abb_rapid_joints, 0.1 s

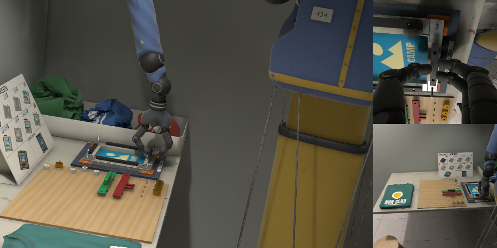R joints 21 98 -103 127 -9 -29 -16, 105 -580 53, 0 0 -100, -31 95 0, 8, tips 0 -18 159, 15 13 161, -15 13 161. Torso joints 945. Camera 2032 233 803, -90 -33 -28, -38 91 15
MoveAbsJ [20.6,98.0,-102.8,127.1,-9.1,-29.3,-15.5], vmax, fine, tool0;
g_MoveTo 8.2;
Set_thumb [0.0,-17.7,159.4];
Set_index [15.2,13.0,160.8];
Set_middle [-15.2,13.1,160.7];
Set_torso [945.4];

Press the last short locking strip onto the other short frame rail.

MoveAbsJ [20.5,97.6,-103.0,126.6,-8.8,-29.2,-15.1], vmax, fine, tool0;
g_MoveTo 0.0;
Set_thumb [0.0,-9.4,154.9];
Set_index [15.2,5.7,157.2];
Set_middle [-15.2,7.7,158.1];
